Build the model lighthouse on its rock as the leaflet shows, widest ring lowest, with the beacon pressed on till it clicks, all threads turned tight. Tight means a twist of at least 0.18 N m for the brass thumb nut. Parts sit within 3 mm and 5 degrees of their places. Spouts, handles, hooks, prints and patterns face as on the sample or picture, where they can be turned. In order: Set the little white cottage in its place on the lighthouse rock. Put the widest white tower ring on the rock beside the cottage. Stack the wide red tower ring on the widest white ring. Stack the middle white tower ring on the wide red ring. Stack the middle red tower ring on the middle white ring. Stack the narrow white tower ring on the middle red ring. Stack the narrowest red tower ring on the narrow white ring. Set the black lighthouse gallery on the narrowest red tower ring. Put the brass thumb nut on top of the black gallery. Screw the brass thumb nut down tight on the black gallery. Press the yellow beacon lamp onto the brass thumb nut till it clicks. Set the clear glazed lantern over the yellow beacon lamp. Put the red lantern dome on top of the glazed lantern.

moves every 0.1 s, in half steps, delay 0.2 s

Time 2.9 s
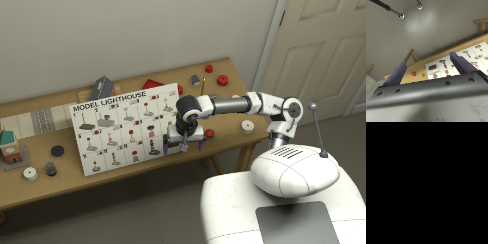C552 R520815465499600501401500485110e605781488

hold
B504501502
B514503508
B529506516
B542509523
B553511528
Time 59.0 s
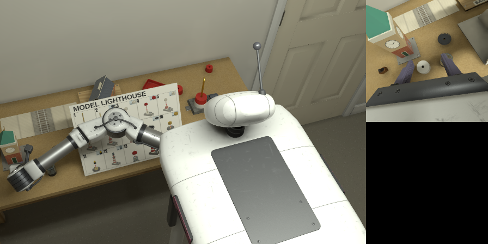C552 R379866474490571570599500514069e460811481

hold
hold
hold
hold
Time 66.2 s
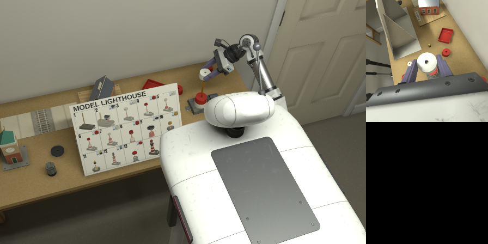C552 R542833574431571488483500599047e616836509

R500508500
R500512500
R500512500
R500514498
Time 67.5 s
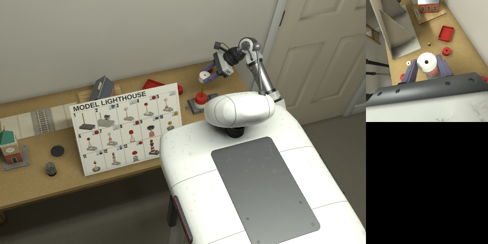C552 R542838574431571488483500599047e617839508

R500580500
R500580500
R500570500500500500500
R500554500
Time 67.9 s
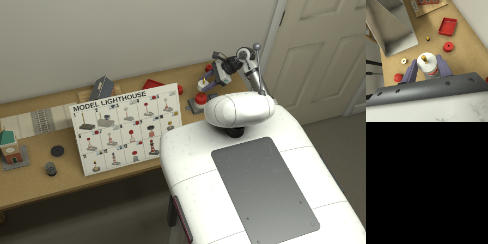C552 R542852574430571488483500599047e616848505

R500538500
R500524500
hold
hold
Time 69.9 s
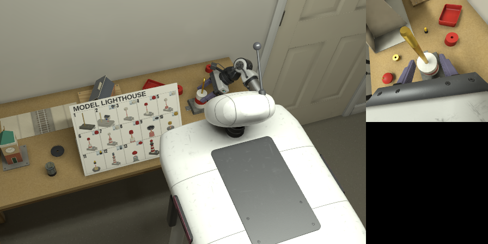C552 R542866574431571488483500599061e621843500

Re508418502
hold
R502500498
hold
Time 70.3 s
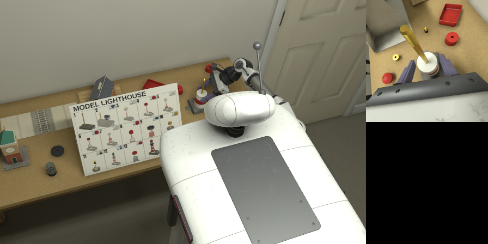C552 R542866574431571488483500598061e624826500

R502500500
R500500500498500500500
hold
hold
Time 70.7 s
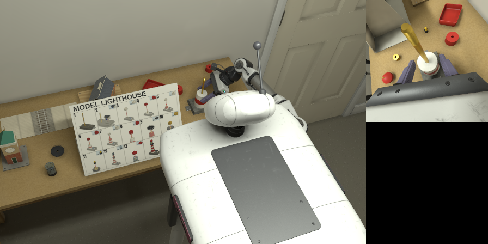C552 R542866574430571488483500599061e624824499

Re491376504
Re491376504
Re491376504
Re491376504
Re491376504
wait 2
R514478503500498500500
R526454504500494500504
R526424504500492500500
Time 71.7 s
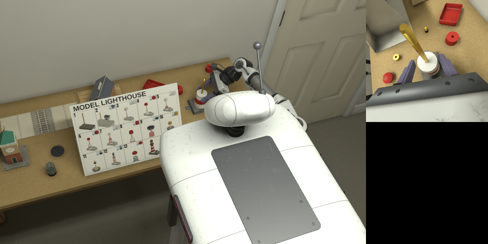C552 R542866574431571488483500599061e624824500

R516406503500490500500
R499398506500488500500
R481400512500486500500
R458414524500488500500e460450551
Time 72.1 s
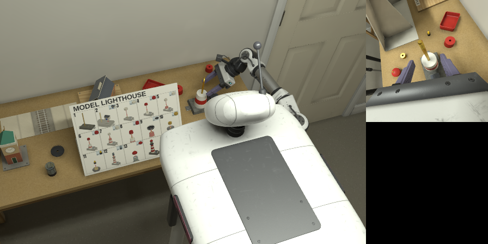C552 R547852575431571484478500598065e624818501

R441436534500488500500
R429480544500488500500
R428524550500488500500
R438564550500488500500
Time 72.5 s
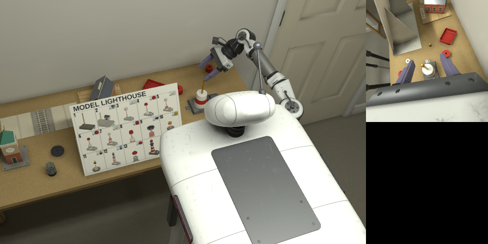C552 R539833579433571478469500595065e616808510

R452582543500488500500
R464594535500488500500
R473598531502488500500e457544536
R482600525502490500500e466540525
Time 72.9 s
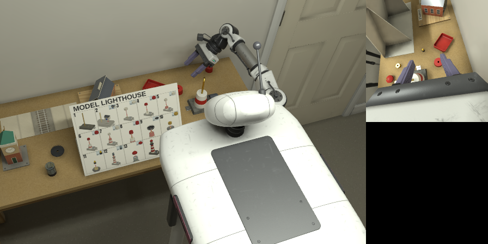C552 R526844589435571471460501592065e603813524

R490592518502492500500e471544520
R496574511e481538514
R497552505
R500528502
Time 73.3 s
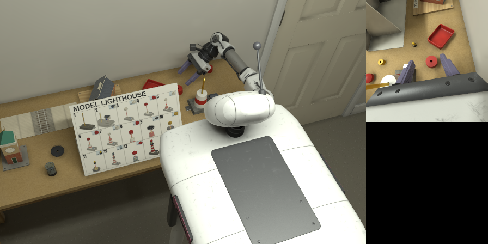C552 R522864594438571467453500588065e595823530

hold
hold
R500500500
hold
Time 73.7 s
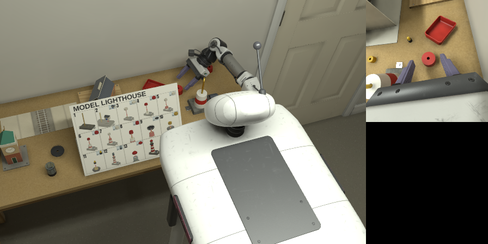C552 R522871595438571467453500588065e594826531

hold
R485518493
R472538488
R473548490
R487544495
R495528497
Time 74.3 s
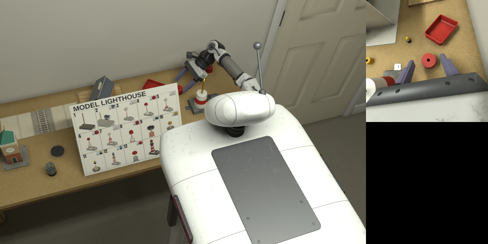C552 R519875594438571467453500588065e594829531

hold
R500500500
hold
R500500500500500500471
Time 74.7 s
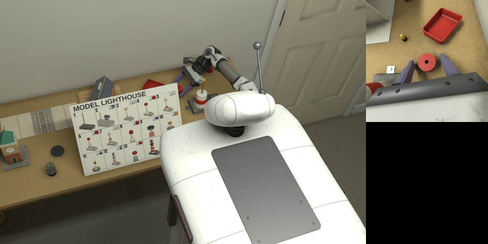C552 R517881593438571467453500588065e593832531

R500500500
hold
hold
hold
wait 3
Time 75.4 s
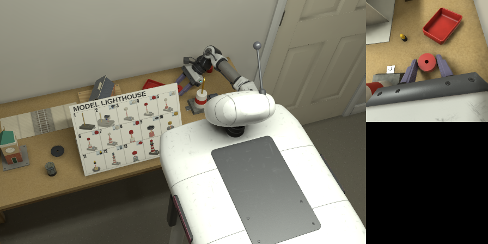C552 R517881593438571467453500588044e593832531

hold
R500500500500500500490
hold
hold
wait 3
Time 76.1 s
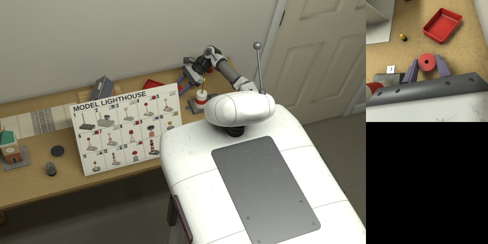C552 R517881593438571467453500588043e593832531

R502472500500502500500
R504440501500508500500
R508410500500512500500
R510394500498514500500
R510386500498514500500
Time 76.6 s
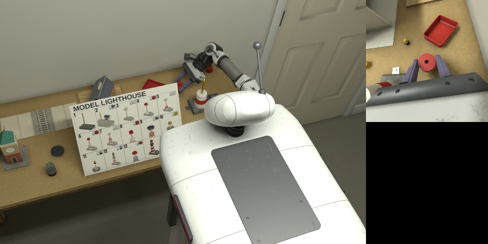C552 R517873593437571469456500590043e595829530

R513386497500514500500e525434481
R521388488500514502500
R533394479500514502500
R549410463500514500500
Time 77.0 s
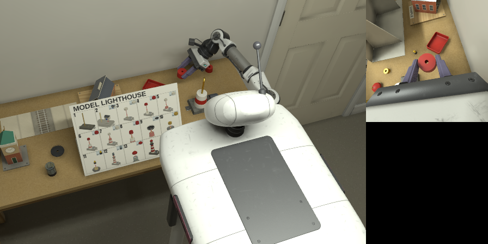C552 R520849592434571476466500594043e600817527

R562430448500516500500
R573456438498516500500
R575478436498512502500
R560500450500510502500
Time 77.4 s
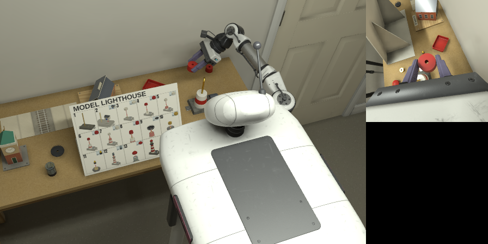C552 R531832584432571484477500597043e611808516

R538516465500506500500e533504452
R518516483
hold
hold
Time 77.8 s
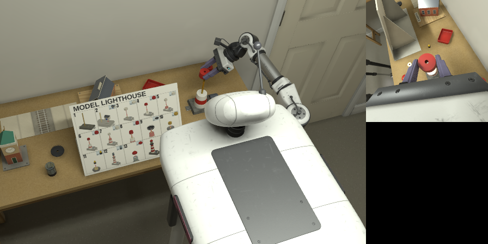C552 R542833574431571488483500599043e622807501

R500500500
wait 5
R502504498
R502508498
R500512498
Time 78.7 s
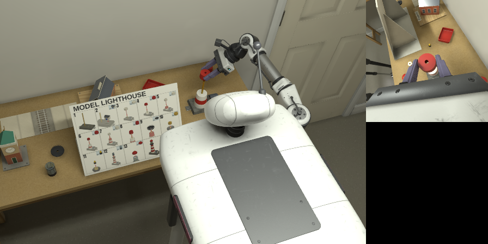C552 R542833574431571488483500598043e622808501

R500514500
R500514500
R500516500
hold
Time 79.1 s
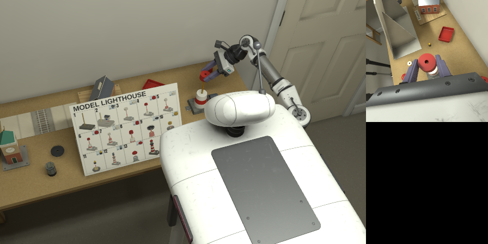C552 R543834574430571488483500599043e623809500

hold
hold
R500522498
R500544498
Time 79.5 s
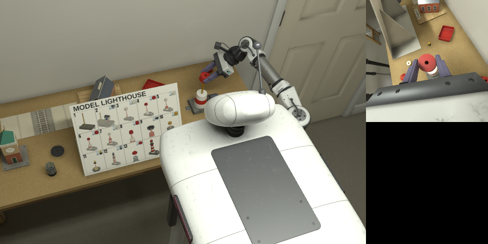C552 R542837574431571488483500599042e623810500

R502570498
R500582498
R500578498
R500564498e503526497
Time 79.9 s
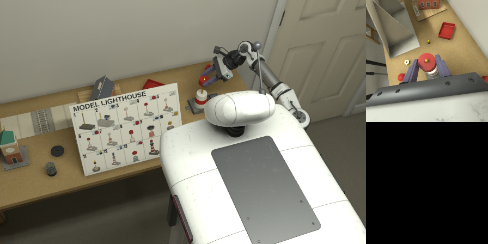C552 R543844574431571488483500599042e624814500

R500544498e502514498
R500528498498500500500
R500514498
hold
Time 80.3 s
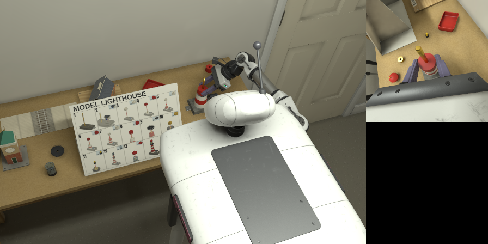C552 R543858574430571488483500599042e624820499

hold
R500506498500500500515
hold
hold
R500506498498500498500
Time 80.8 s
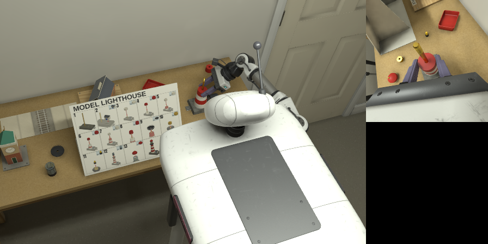C552 R543859574430570488483500599042e624821499

hold
hold
hold
hold
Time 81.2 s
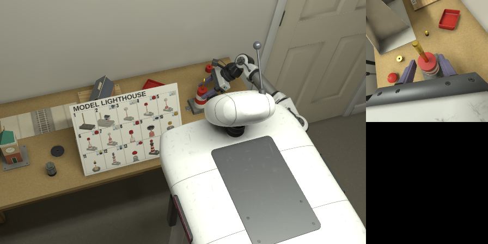C552 R543860574430571488483500599057e624821499

R522492505
R545484510500500500504
R570484515500502500500
R586490519
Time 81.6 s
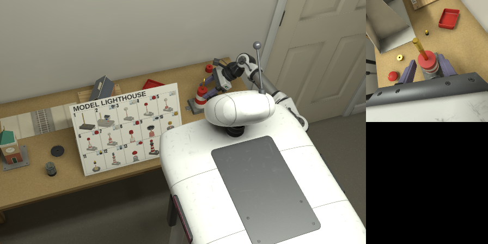C552 R546859575431571488483500599057e624821499

R596502521
R596514521500502500500
R596526519e503506497
R592534518
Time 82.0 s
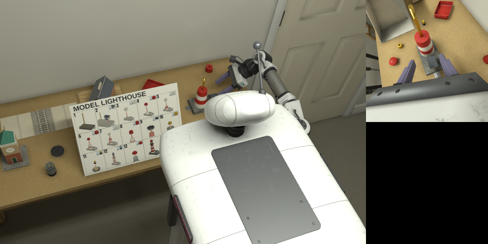C552 R564858578430571489484500599061e626821497

R584542518
R574544516
R553544511500502498500
R531536507
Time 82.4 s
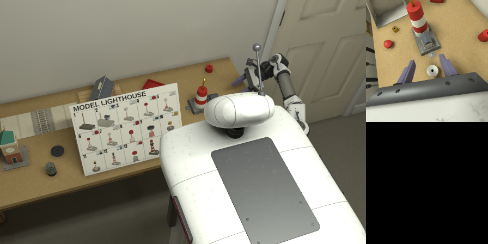C552 R582865582430571489485500599061e625824497

R514522503
R504508501500500500500
hold
hold
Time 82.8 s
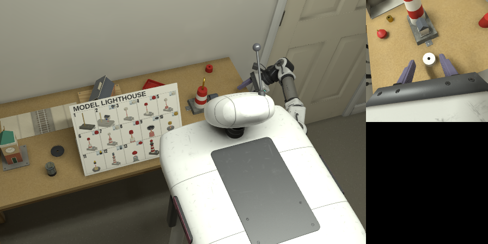C552 R588871583430571490486500599061e625828498

hold
R484516501
R471536502
R473548500
R485544501
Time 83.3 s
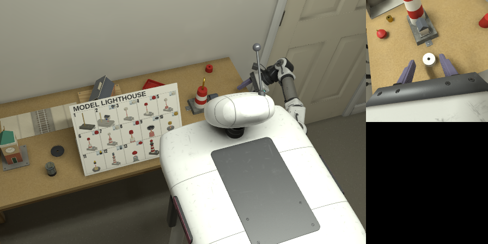C552 R587872583430571490486500599061e625828498

R494528501
R498510500
hold
hold
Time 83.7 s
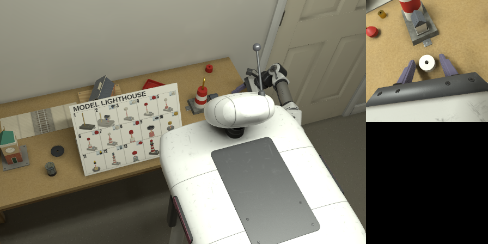C552 R583881584430571490486500599061e624833499

R502500500500500500471
hold
R500500500
hold
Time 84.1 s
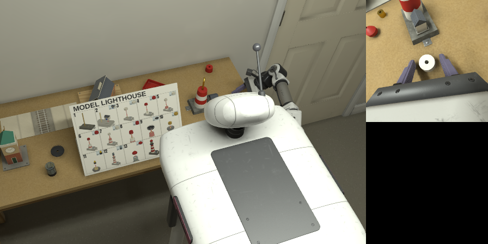C552 R583881584430571490486500599061e624833499

hold
hold
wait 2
R498472500500500500490
R496442499
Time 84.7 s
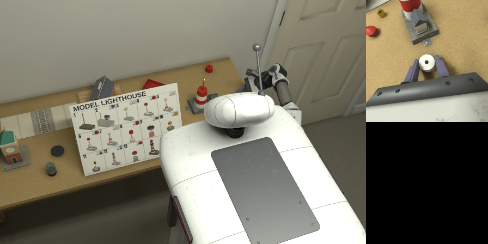C552 R583881583430571490486500599038e624833499

R491412492
R483400484500498500500
R465398480e511448488
R447404478e506450491
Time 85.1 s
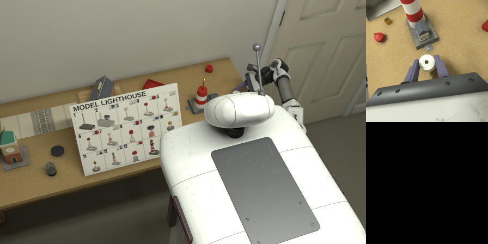C552 R582870583430571490486500599038e625828498

R433412479500498502500e502452492
R422420481e498460500
R415428486e492462509
R411432487500498500500e489460514
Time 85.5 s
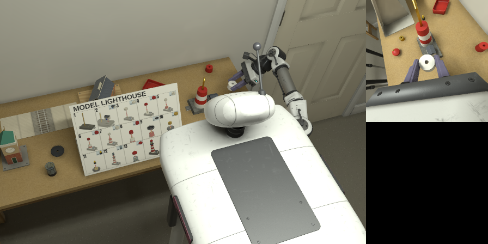C552 R572850579431571489485500599038e626817495

R407444486
R410450489
R428474493
R448492495
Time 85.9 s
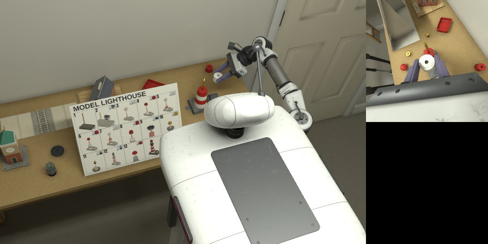C552 R551835575431571488483500599038e623808498

R474500498
hold
R500500500
hold
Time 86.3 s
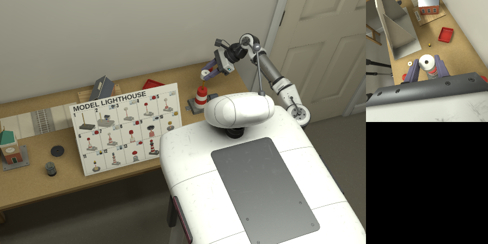C552 R542833574431571488483500599038e622807500

hold
R500504500
R500508500
R500510500
R500512500
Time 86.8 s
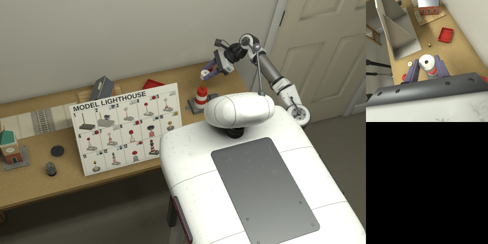C552 R542833574431571488483500599038e622808500

R500514500
R500514500
hold
hold
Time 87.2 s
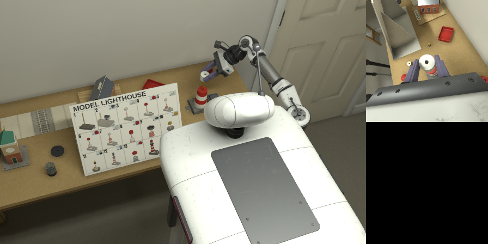C552 R542835574431571488484500599038e623809500

hold
R500516500
R500536500
R500554500e505522497
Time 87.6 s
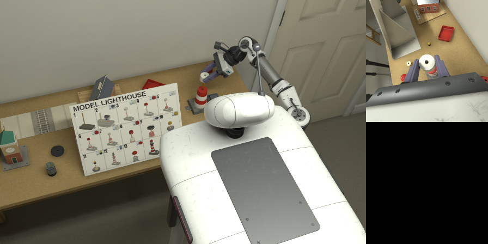C552 R542836574431571488483500599038e623809500

R500560500e505524497
R500554498e505526497
R500542500e502522500
R500530500e502516498
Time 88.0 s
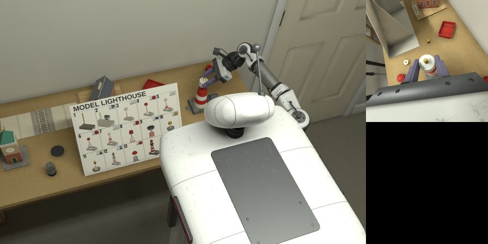C552 R542846574431571488483500599038e623814500

R500520500e500510502
R500510500e500502500
hold
hold
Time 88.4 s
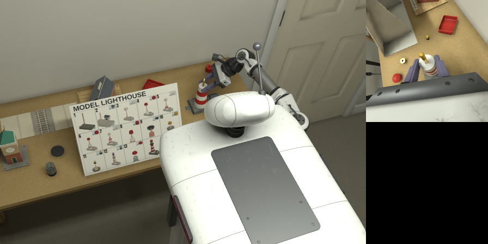C552 R542853574430571488483500599038e624817500

hold
R500506500500500500514
hold
hold
hold
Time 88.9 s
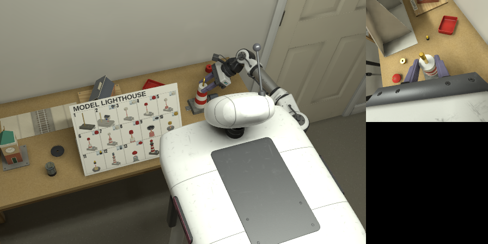C552 R542853574430570488484500599038e624817500

R500506500
hold
hold
hold
R521484509500506500500
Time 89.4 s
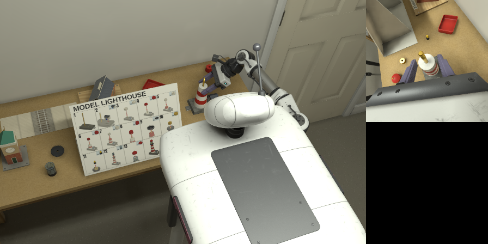C552 R542854574430571488484500599052e624818500

R545472520500512500504
R564476545500518500500
R569492568500522500500
R558504592500526500500
